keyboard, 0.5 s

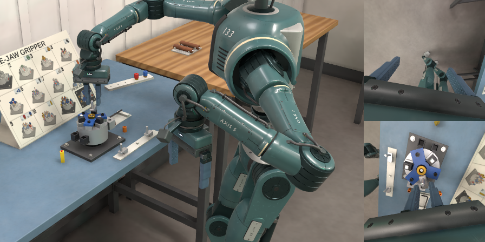R -271 795 1559, 1 100 -1, -100 1 9, 22. L 34 707 1037, 1 100 1, -58 0 81, 110. Base. Camera 945, 1 48 88, 100 -3 0

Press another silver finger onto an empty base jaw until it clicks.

R> d40 r89 w3
